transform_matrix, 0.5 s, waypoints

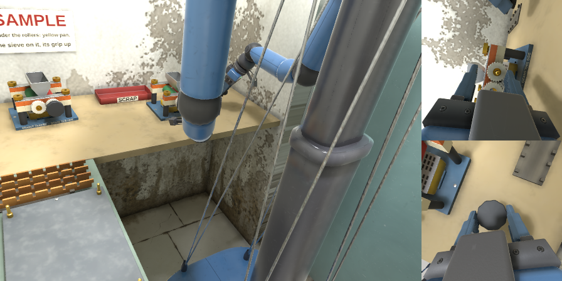R 580 -213 79, 42 25 -87, 54 -84 2, 53. L 481 -18 89, 91 -41 0, 0 -1 -100, 52. Base. Camera -438 544 572, 70 -50 -51, -52 -85 12
right matrix: 0.729 0.541 0.420 0.580 0.477 -0.841 0.254 -0.213 0.491 0.015 -0.871 0.079; gripper: 0.053
left matrix: -0.412 -0.001 0.911 0.481 -0.911 -0.011 -0.412 -0.018 0.010 -1.000 0.004 0.089; gripper: 0.052
base: 0.000 0.000 0.000

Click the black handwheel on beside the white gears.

right matrix: 0.510 0.655 0.558 0.488 0.647 -0.720 0.253 -0.106 0.567 0.232 -0.791 0.069; gripper: 0.044
left matrix: -0.400 0.008 0.917 0.500 -0.915 -0.068 -0.398 0.009 0.059 -0.998 0.034 0.192
